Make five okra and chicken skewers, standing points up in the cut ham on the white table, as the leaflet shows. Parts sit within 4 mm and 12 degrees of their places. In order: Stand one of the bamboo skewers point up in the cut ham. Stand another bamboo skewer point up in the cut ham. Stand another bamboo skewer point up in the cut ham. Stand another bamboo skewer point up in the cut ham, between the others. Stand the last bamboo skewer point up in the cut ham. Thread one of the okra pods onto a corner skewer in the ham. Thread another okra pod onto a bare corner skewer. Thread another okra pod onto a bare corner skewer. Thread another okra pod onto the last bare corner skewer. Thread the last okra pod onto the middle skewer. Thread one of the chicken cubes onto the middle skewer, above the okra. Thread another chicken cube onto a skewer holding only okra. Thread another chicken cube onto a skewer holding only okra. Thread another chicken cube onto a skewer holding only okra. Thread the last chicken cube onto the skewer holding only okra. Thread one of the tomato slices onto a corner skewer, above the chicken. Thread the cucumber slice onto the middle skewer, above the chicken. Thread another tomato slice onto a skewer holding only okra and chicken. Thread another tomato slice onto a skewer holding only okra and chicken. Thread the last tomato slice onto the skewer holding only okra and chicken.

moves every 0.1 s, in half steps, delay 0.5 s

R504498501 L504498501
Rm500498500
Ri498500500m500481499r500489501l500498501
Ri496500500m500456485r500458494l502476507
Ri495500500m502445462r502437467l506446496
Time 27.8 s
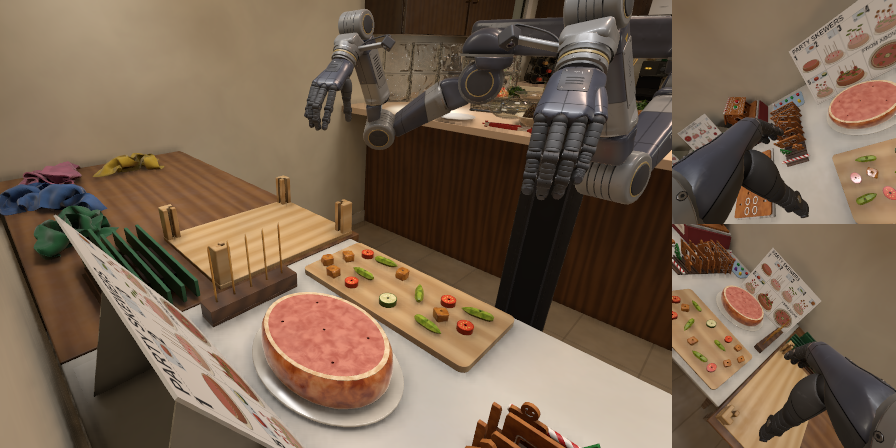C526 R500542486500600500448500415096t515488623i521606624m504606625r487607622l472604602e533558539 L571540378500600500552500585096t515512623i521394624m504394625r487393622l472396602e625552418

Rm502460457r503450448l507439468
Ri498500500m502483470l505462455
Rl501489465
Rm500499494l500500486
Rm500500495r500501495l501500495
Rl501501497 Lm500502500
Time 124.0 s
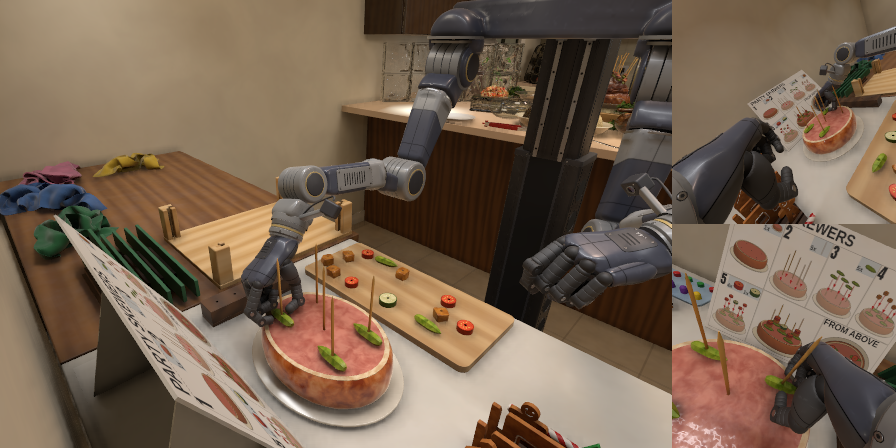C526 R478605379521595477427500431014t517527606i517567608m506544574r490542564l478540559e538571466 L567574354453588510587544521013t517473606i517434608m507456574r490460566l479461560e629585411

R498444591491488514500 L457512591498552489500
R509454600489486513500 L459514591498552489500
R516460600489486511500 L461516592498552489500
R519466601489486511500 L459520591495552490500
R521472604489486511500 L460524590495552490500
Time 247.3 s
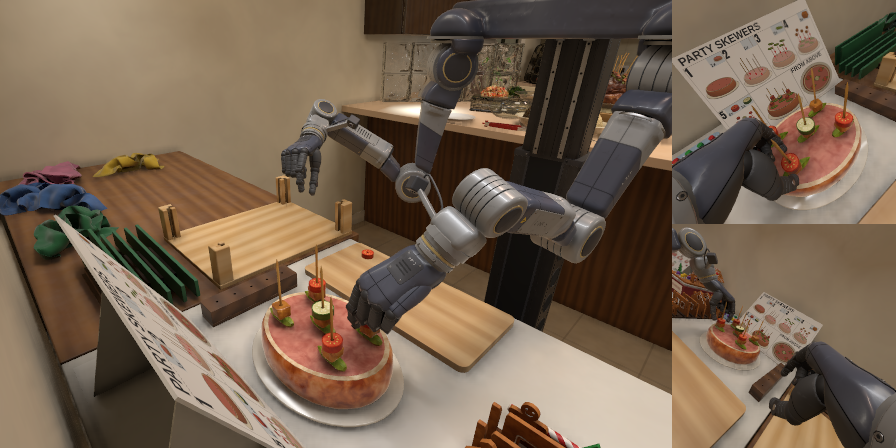C526 R483576461503587451460456419022t515521624i516573626m506544574r490540566l479539560e552585500 L515593368485595527588500548022t515479625i515427626m507457572r490460564l479461558e604575407

R527502497506500496500t500498500i500502500 L509484488
R551510496512502492500 L517464477497500501500
R571528493518504487500 L532448467496502505500
R585544489523504485500 L548442465492506510500
R585556489523504483500 L567446470488510515500
R580566492524504481500 L585456479487512517500
R570574495524504481500 L595466487487514518500
R558574494522504482500 L597474492486514520500
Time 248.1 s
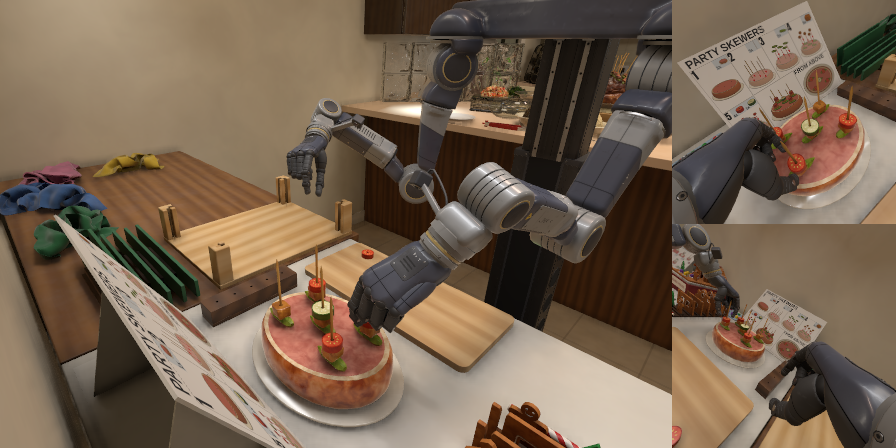C526 R489577460505589455458461418024t515520624i516574626m506544574r490540566l479539560e556586500 L516589365485595527588501548022t515479625i515427625m506457574r490460566l479461559e604574405

R542560497518504487500 L599482493486514520500
R527542497512502492500 L599488493486514520500
R513522499506502496500 L595494493488512519500
L586498492491510518500
R501498503500500500500 L567502493494508515500
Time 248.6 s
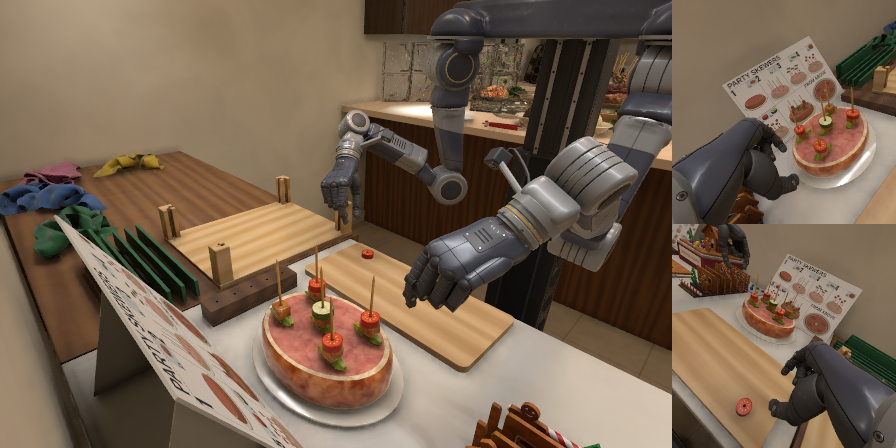C526 R513597458521595477449491414025t515519624i516574626m506544574r490540566l479539560e581586502 L538575357472594517591521537022t515479625i515427625m506457574r490460566l479461559e615580405

L547506494496506509500
L523504496
L506502500500502500500
hold
hold
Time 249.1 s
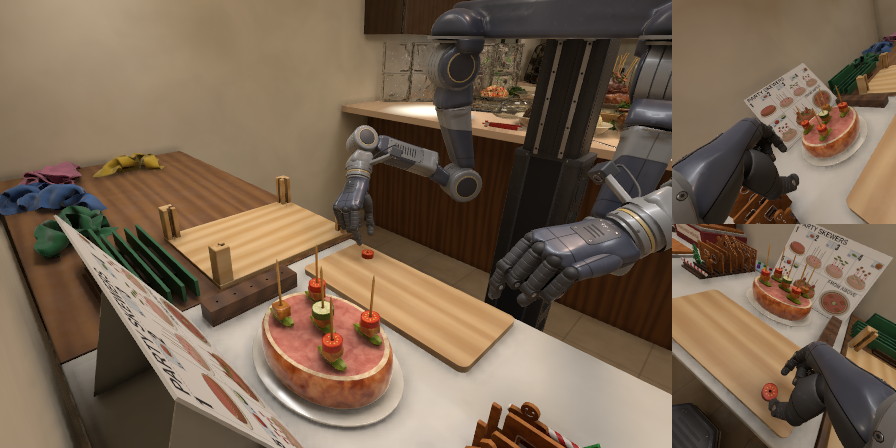C526 R518605458526595484447500415025t515519624i516574626m506544574r490540566l479539560e585586503 L561573355457590510588540525022t515479625i515427625m506457574r490460566l479461559e626584410

hold
hold
R500500500
R501500498
hold
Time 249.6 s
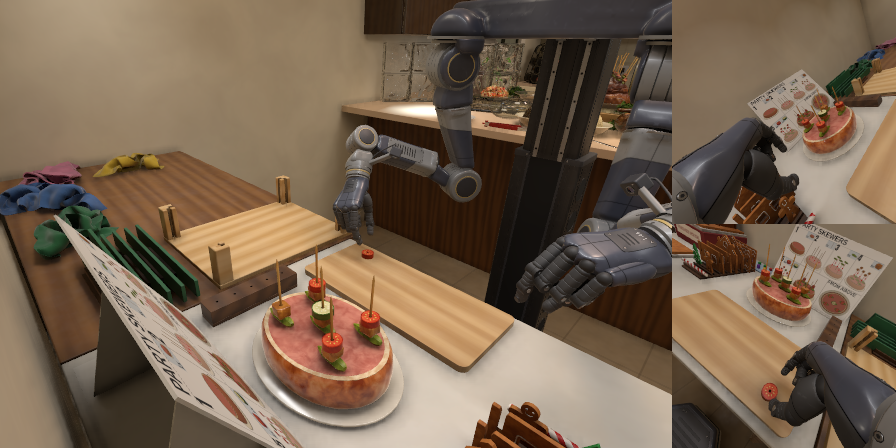C526 R518604458526595484448500415025t515519624i516574626m506544574r490540566l479539560e585586503 L567574354453588510587544521022t515479625i515427625m506457574r490460566l479461559e628585411

L501498503
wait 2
R507514498
R510528495
R510532495
R505532498
R503528499
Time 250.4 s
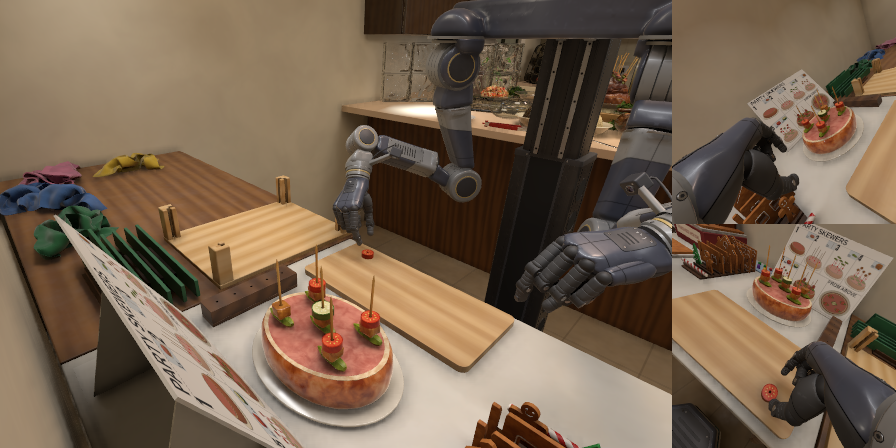C526 R518605458526595484448500415025t515519624i516574626m506544574r490540566l479539560e585586503 L567574354454588510587544521022t515479625i515427625m506457574r490460566l479461559e628585411

R504522501
R501512503
R501504503
hold
Ri499500500
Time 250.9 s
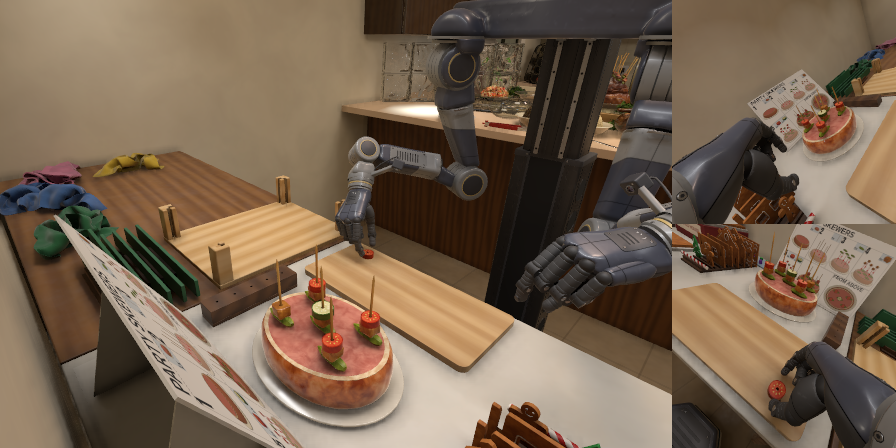C526 R519612456526595484448500415025t515519624i516574626m506544574r490540566l479539560e589585504 L567574354454588510587544521022t515479625i515427625m506457574r490460566l479461559e628585411

Rt499504500i499496500
Rt500505500i500495500
Ri500494500
Rt500504500i500494500
Rt500503500i500494500
Rt500504500i500494500
Rt500504500i500493500
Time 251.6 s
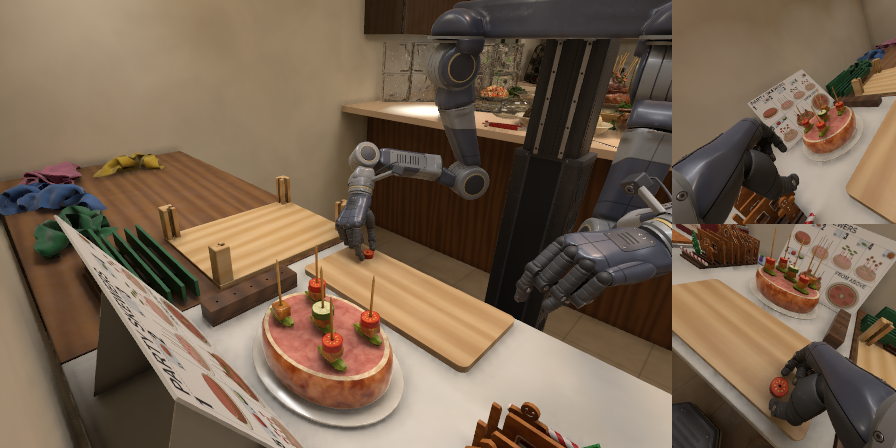C526 R519615457526595484448500415022t515521624i515573626m506544574r490540566l479539560e590584504 L567574354454588510587544521022t515479625i515427625m506457574r490460566l479461559e628585411

Rt500502500i500496499
Rt500504499i501494498m500500497r500501498l500500498
Rr500500497l500500497
Rt500508498i501493498m500500497
Rt500507499i500494499m500500497r500500497l500500498
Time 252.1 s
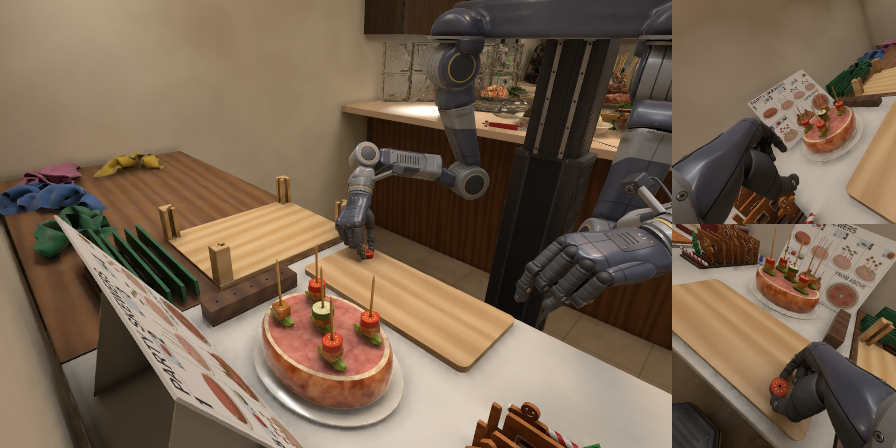C526 R519614456526595484448500415014t515526624i515566626m506544574r490540566l479539560e590584504 L567574354454588510587544521022t515479625i515427625m506457574r490460566l479461559e628585411

Rm500500497l500501498
R500496500
R500476500r499501499
R499450497
R491426484
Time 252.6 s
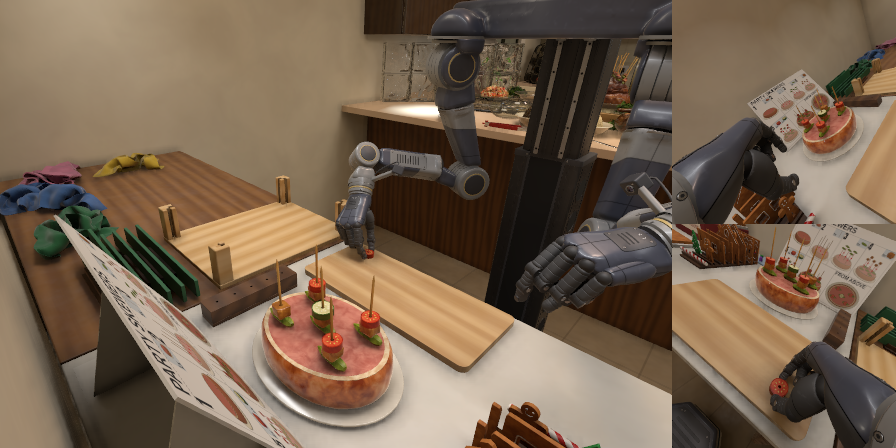C526 R519615457526595484448500415013t515526624i516564625m506544571r490540563l479539557e590584504 L567574354454588510587544521022t515479625i515427625m506457574r490460566l479461559e628585411

R480412467
R469414452
R462422441 L499500502
R458430431
R455438425
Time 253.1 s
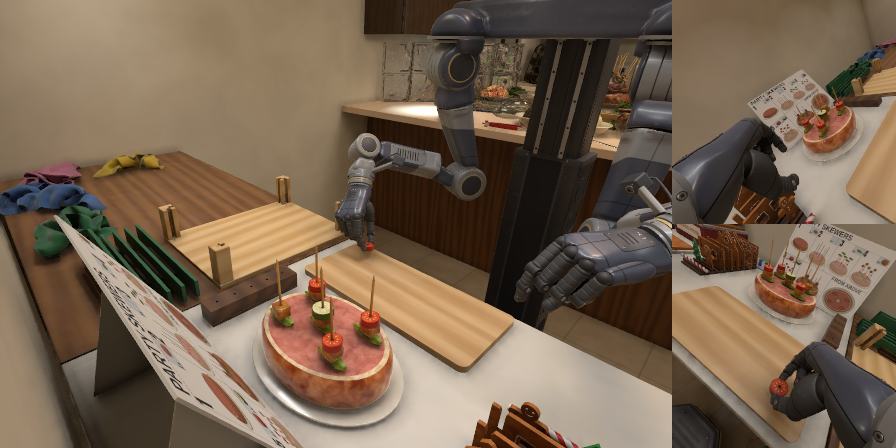C526 R519607456526595484447500415012t515527625i515563626m506544568r490541561l478540555e588585504 L567574354454588510587544521022t515479625i515427625m506457574r490460566l479461559e628585411

R452444422
R451450420e403468463
R450454417
R448458416
R449464414
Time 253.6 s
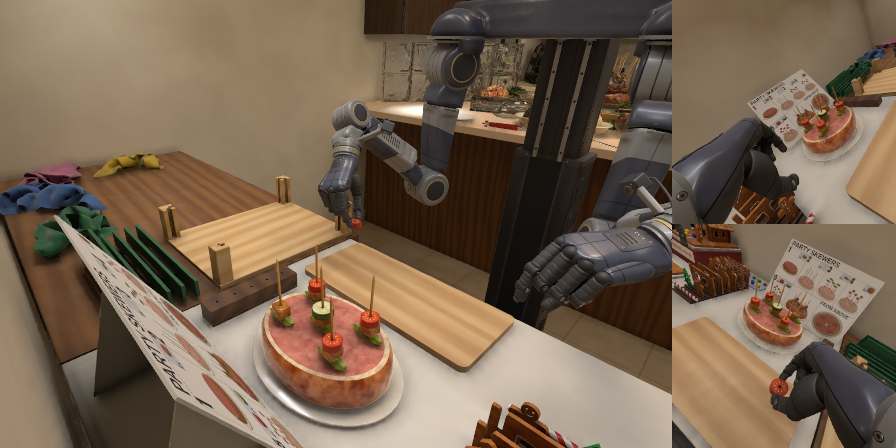C526 R507584437526595484448501415011t515527625i515563626m506544568r490541561l478540555e555586497 L566574354454588510587544521022t515479625i515427625m506457574r490460566l479461559e628585411

R447468414497500501500t500506499r500501499
R445474413i501494499m500500499l500500499
R445478413
R449486414
R451494420
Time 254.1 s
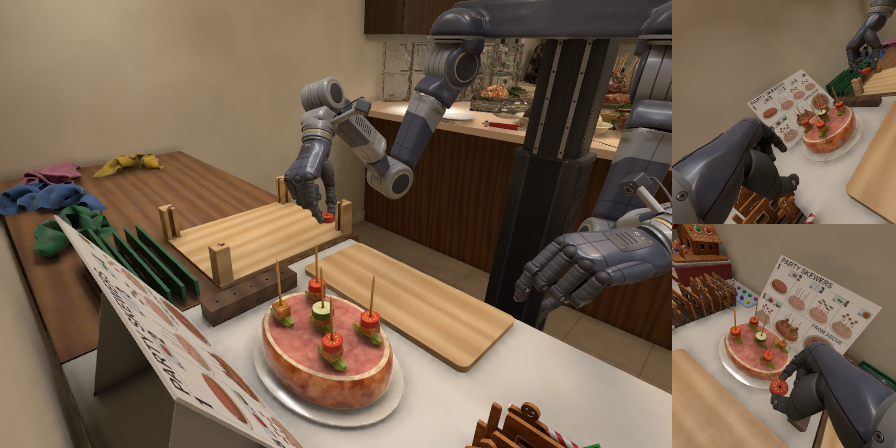C526 R494572416527595485448501415011t515527624i515563626m506544568r490541561l478540555e535578488 L566574354454588510587544521022t515479625i515427625m506457574r490460566l479461559e628585412

R461500438
R474504460
R488506481
hold
hold
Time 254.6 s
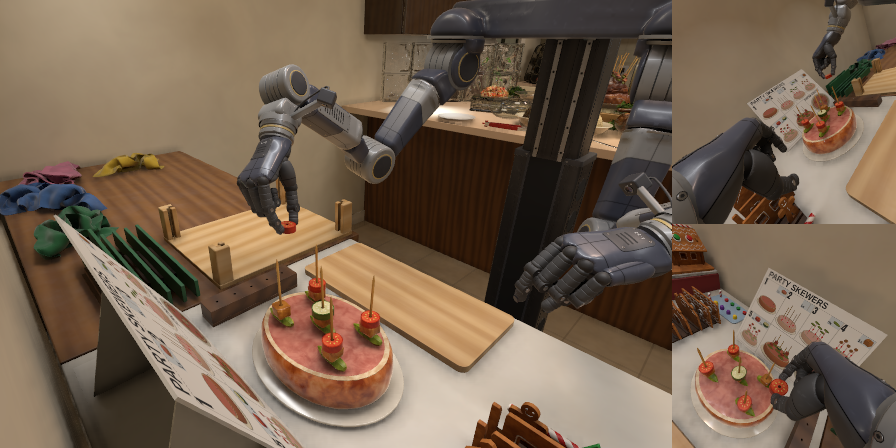C526 R479566391527595485448501415011t515527625i515563626m506544568r490541560l478540554e520562473 L566574354454588510587544521022t515479625i515427625m506457574r490460566l479461559e628585412

R501500503
R502500501
R510500491
R520502482
R522508482
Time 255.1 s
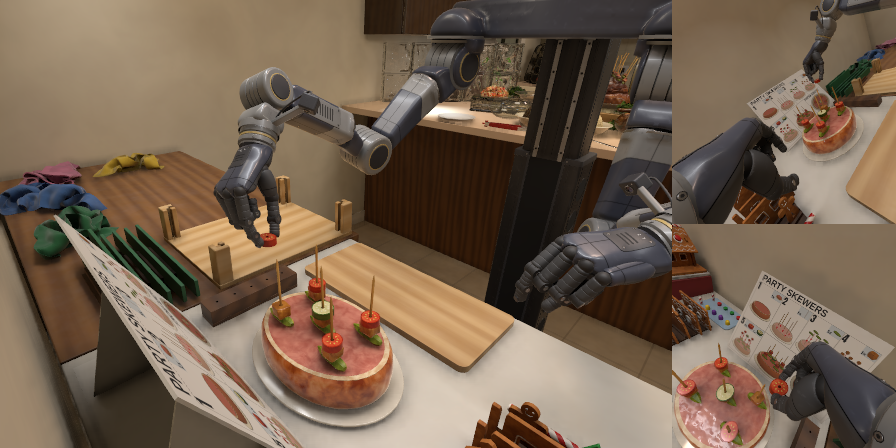C526 R474567383526595484448500415011t515527625i515563626m506544568r490541560l478540554e517554467 L566574354454588510587544521022t515479625i515427625m506457574r490460566l479461559e628585412

R517514489
R508520495
R504522500
R502526501
R501532503
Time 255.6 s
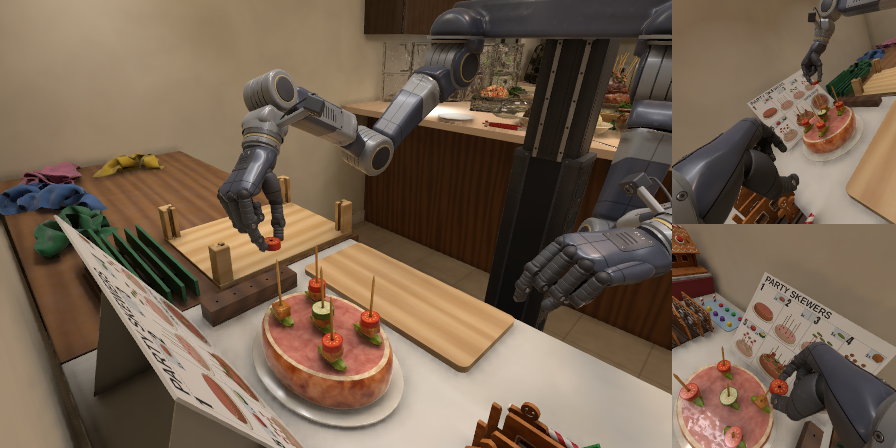C526 R476568381526595484448500415011t515527625i515563626m506544568r490541560l478540554e518555466 L566574354454588510587544521022t515479625i515427625m506457574r490460566l479461559e628585412

R501542503
R502552501
R504558501
R504560501
R502548501
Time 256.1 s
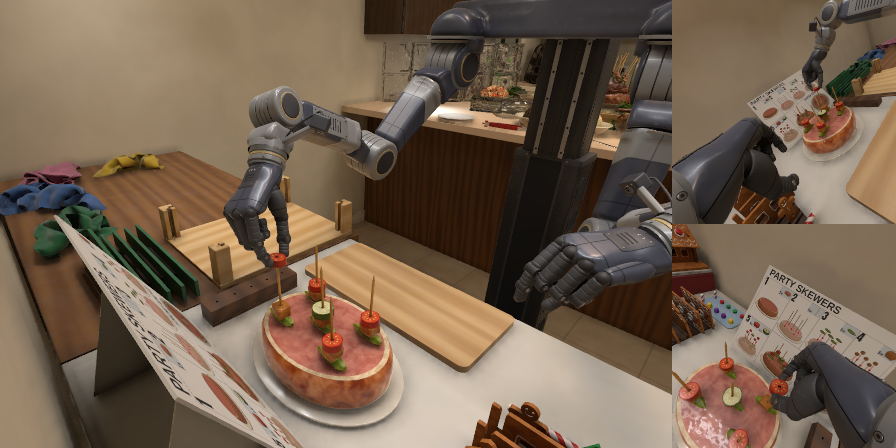C526 R478574379526595484448500415011t515527625i515563626m506544568r490541560l478540554e520557466 L566574354454588510587544521022t515479625i515427625m506457574r490460566l479461559e628585412

R502534501
R502516501
hold
hold
hold
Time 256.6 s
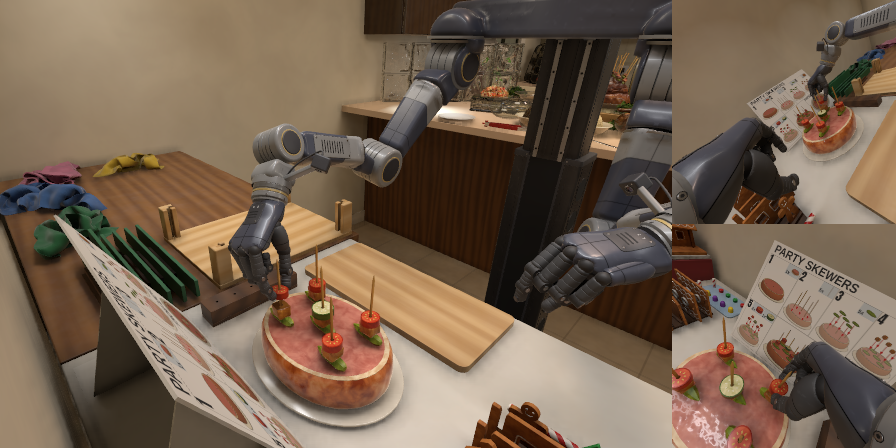C526 R478590379527595484448500415011t515527625i515563626m506544568r490541560l478540554e524562468 L566574354454588510587544521022t515479625i515427625m506457574r490460566l479461559e628585412

hold
hold
Rt500502499i500498499
Rt499500500i500499500
Rt500499500i500502500
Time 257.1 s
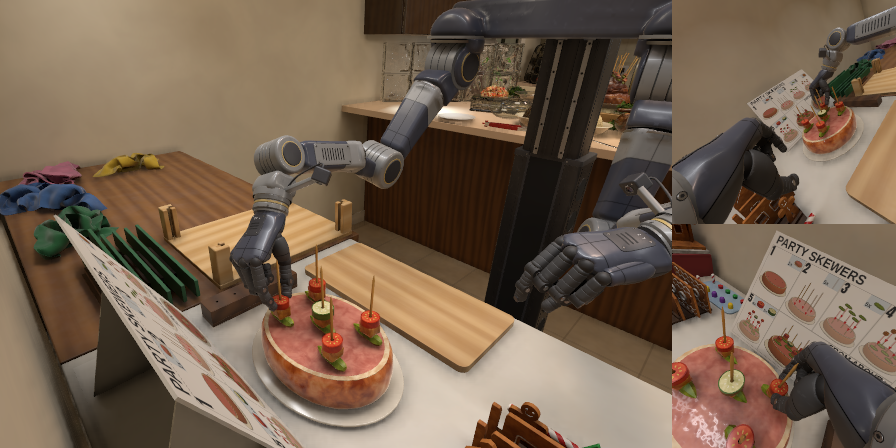C526 R478593379526595484448500415011t515527625i515563626m506544568r490541560l478540554e525563468 L566574354454588510587544521022t515479625i515427625m506457574r490460566l479461559e628585412

Rt500497500i500503500
Rt501496500i500504500
Rt500493500i499509500m500500502r500500502l500500501
Rt500496500m500499503r500499503l501499502
Rt500499500i500504499m500499504r500498503l501499504
Rm500499503r500499503l501499503
Rt500501500m500500502
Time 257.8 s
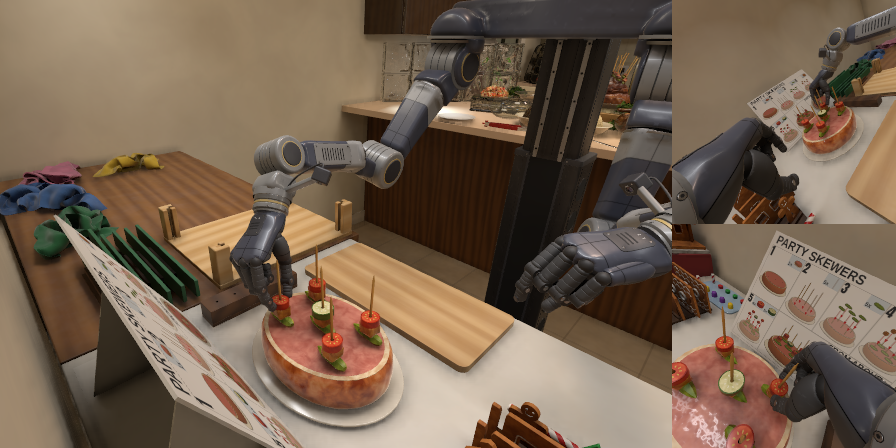C526 R478593379526595484448500415016t515524625i515566626m506544568r490541560l478540554e525563468 L566574354454588510587544521022t515479625i515427625m506457574r490460566l479461559e628585412

Rm500500502r500500502l500500501
Rm500501502l500500501
hold
hold
R489480511
R477460521
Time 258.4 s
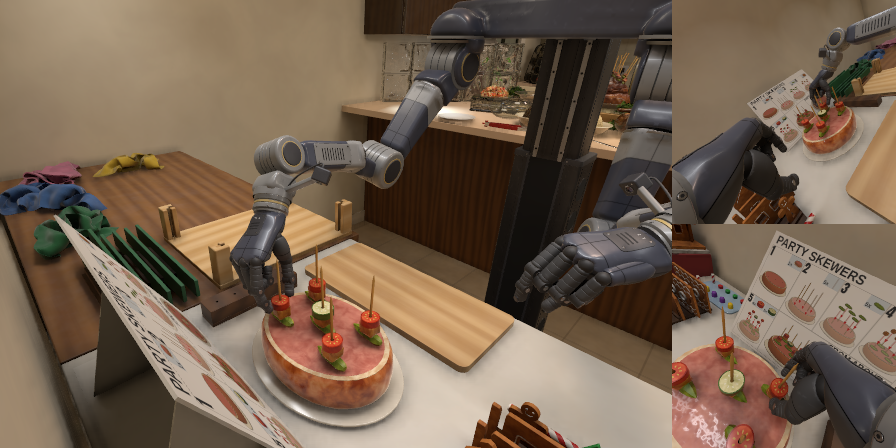C526 R478593379526595484448500415022t515521625i515573625m506543573r490540565l479539559e525563468 L566574354454588510587544521022t515479625i515427625m506457574r490460566l479461559e628585412

R471444538497498503500
R472440558493498506500
R486450582488498508500
R504462598488496510500e515542561
R514474604488496510500e525546563
R518482605488496508500
R522486605488496508500
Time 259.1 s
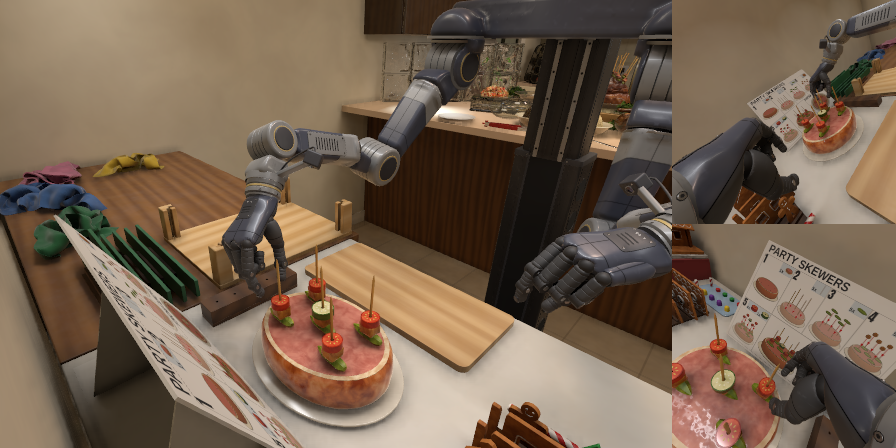C526 R474586383525595483448498414022t515521625i515573625m506543574r490540566l478539559e522562470 L566574354454588510587544521022t515479625i515427625m506457574r490460566l479461559e628585412

R524490605486496510500
R524494605486496510500
R524496607488496508500
R524498607488496508500
R522502605486496508500
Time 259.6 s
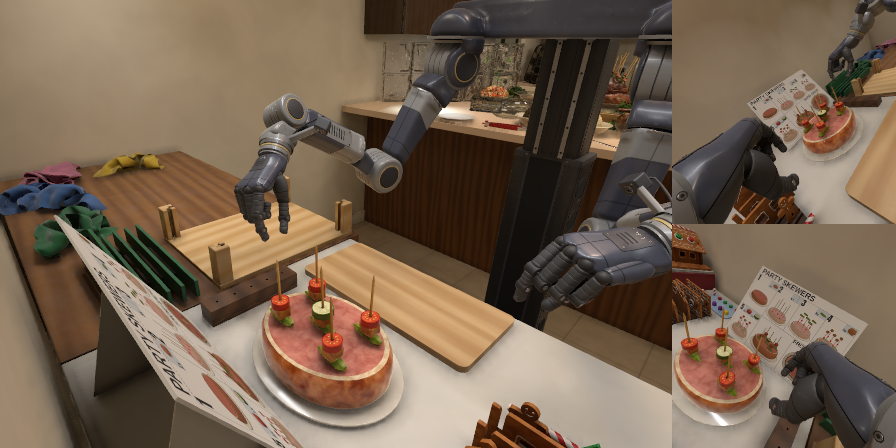C526 R474575412516594471452482414022t515521625i515573625m506543574r490540566l478539559e531576488 L566574354453588510587544521022t515479625i515427625m506457574r490460566l479461559e628585412

R522506600486496508500
R519508593488496508500
R513508573492498505500
R507508550495498502500
R503506525497498501500
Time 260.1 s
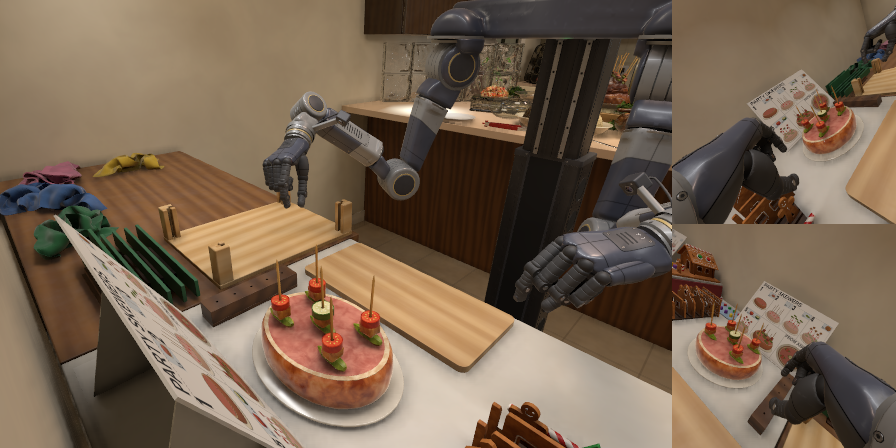C526 R480574438508592460456468416022t515521625i515573625m506543574r490540566l478539559e543582497 L566574354454588510587544521022t515479625i515427625m506457574r490460566l479461559e628585412

hold
hold
hold
hold
hold
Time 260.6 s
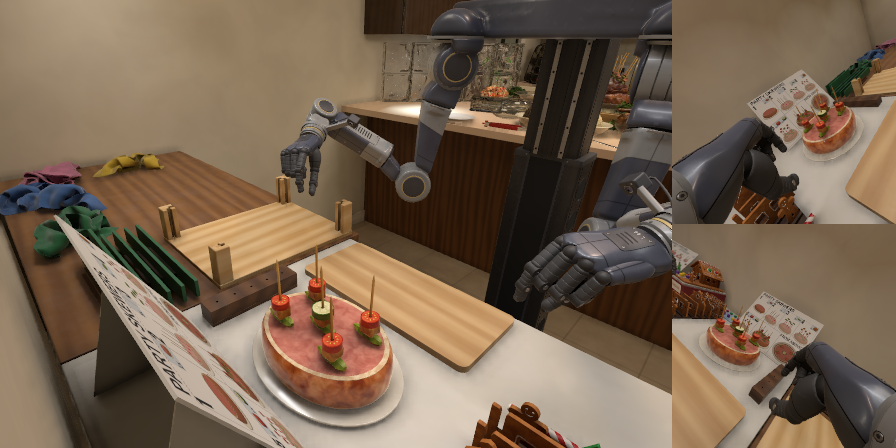C526 R484576460503587452460457419022t515521625i515573625m506543574r490540566l478539559e552585501 L566574354454588510587544521022t515479625i515427625m506457574r490460566l479461559e628585411

hold
hold
hold
hold
hold
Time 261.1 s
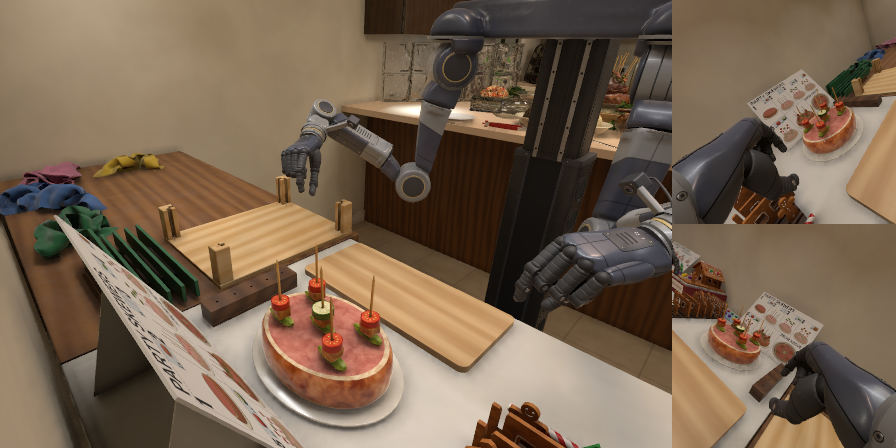C526 R484576460503587452460457419022t515521625i515573625m506543574r490540566l478539559e552585501 L566574354454588510587544521022t515479625i515427625m506457574r490460566l479461559e628585411

hold
hold
hold
hold
hold
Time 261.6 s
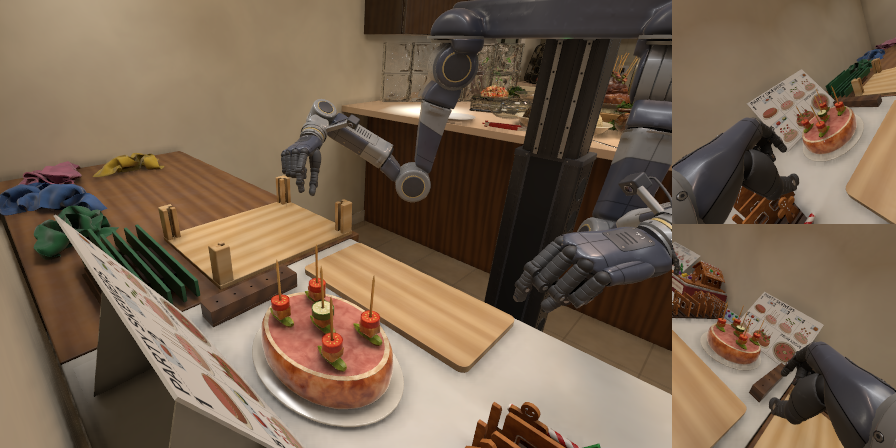C526 R484576460503587452460457419022t515521625i515573625m506543574r490540566l478539559e552585501 L566574354454588510587544521022t515479625i515427625m506457574r490460566l479461559e628585411

done
